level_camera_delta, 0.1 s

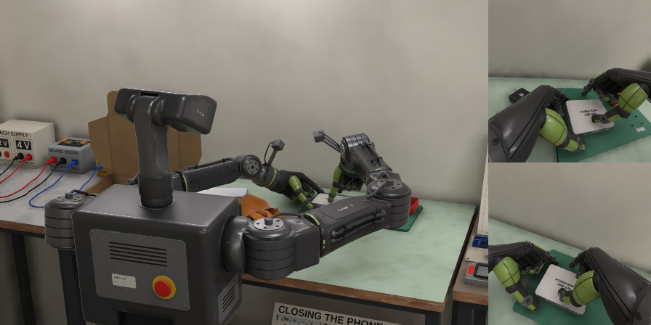R 219 762 1917, -35 92 17, 43 -1 90, 30, tips 16 20 124, 14 87 125, 6 44 74, -10 40 66, -22 39 59. L 172 785 1930, 71 61 -35, -40 -6 -92, 60, tips 15 4 124, 15 -98 125, 6 -43 74, -10 -40 66, -21 -40 59. Base. Camera 1607, -1 33 94, 100 3 0

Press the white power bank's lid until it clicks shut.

R500488494499500499558t492447488i501525495m500500500r500500500l500500500 L500491502500500500511t500508499i500492499m500499500r500500499l499500500 B500500500
